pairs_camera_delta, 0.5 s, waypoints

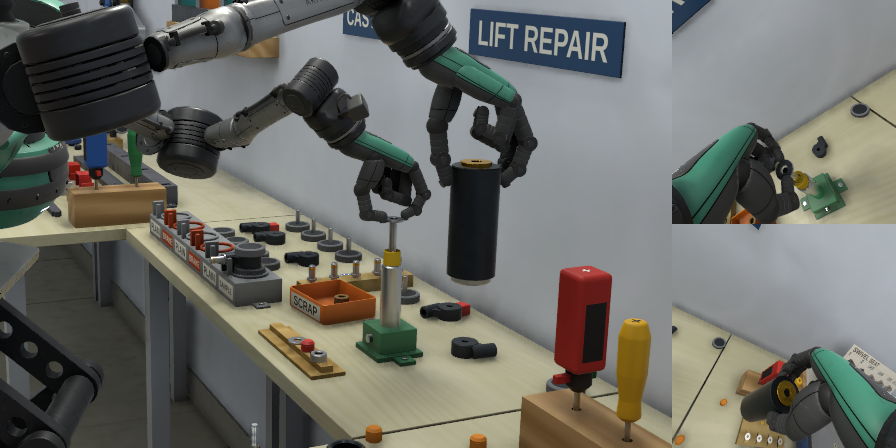R 145 -53 1138, -1 98 22, 98 -3 18, 44, tips 15 17 124, 23 76 125, 6 76 125, -10 43 56, -22 41 51. L 80 -1 1507, 7 98 16, -90 13 -41, 12, tips 18 -28 107, 18 -64 108, 6 -45 62, -10 -43 56, -22 -42 51. Camera 535, 2 -97 -23

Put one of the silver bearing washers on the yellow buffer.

R: position x=-1 y=-2 z=+0 rotation rx=-0.4 ry=-0.3 rz=-0.2 grip=-15 thumb thumb_x=+1 thumb_y=+25 thumb_z=-6 index index_x=-1 index_y=-12 index_z=-2 middle middle_x=+0 middle_y=-14 middle_z=-5 ring ring_x=+0 ring_y=+0 ring_z=+0 little little_x=+1 little_y=-1 little_z=+1 | L: position x=+0 y=+37 z=+9 rotation rx=+0.6 ry=+0.4 rz=+0.0 grip=-12 thumb thumb_x=-1 thumb_y=-5 thumb_z=-2 index index_x=+1 index_y=+7 index_z=-3 middle middle_x=+0 middle_y=+0 middle_z=+0 ring ring_x=+1 ring_y=+1 ring_z=+0 little little_x=+1 little_y=+1 little_z=+1
